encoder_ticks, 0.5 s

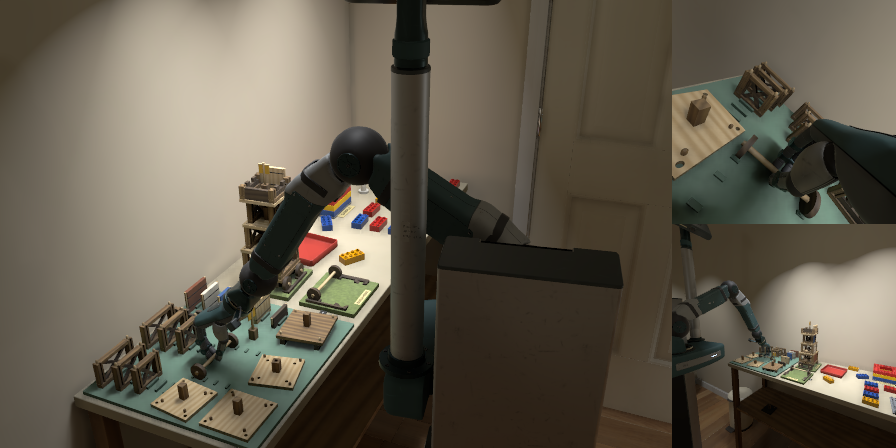R joints -82 52 96 -6 2, 127 625 34, -2 3 -100, 17 99 2, 5, tips 15 37 125, 21 57 125, 4 57 125. Torso joints 676. Base. Camera -966 6 931, 86 26 -44, 28 -96 -3
1111,2638,3143,1974,2074,5,15,37,125,21,57,125,4,57,125,676,0,0,2048

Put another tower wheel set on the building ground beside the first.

1110,2590,3167,1998,2075,0,16,47,121,20,51,123,4,53,123,677,0,0,2048
